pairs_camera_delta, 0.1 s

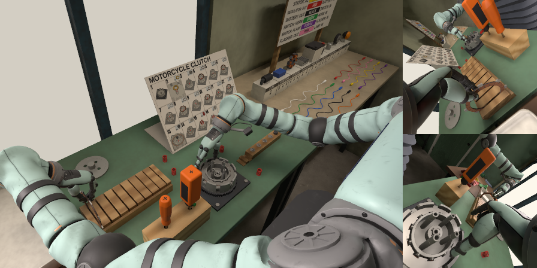R 14 90 846, -18 82 54, -70 29 -66, 58, tips 12 -9 104, 13 87 105, 5 36 63. L -301 167 678, -6 76 65, -71 42 -56, 0, tips 13 -32 105, 20 -45 106, 5 -45 106. Base. Camera 709, 6 -76 -65

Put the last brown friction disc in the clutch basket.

R: position x=+0 y=+0 z=+0 grip=+1 thumb thumb_x=+0 thumb_y=-1 thumb_z=+0 index index_x=+0 index_y=+0 index_z=+0 middle middle_x=+0 middle_y=+0 middle_z=+0 | L: position x=+0 y=-1 z=+0 thumb thumb_x=+2 thumb_y=-17 thumb_z=-8 index index_x=-2 index_y=+6 index_z=-4 middle middle_x=-1 middle_y=+6 middle_z=-5 | base forward=+0 left=+0 turn_left=+0.0
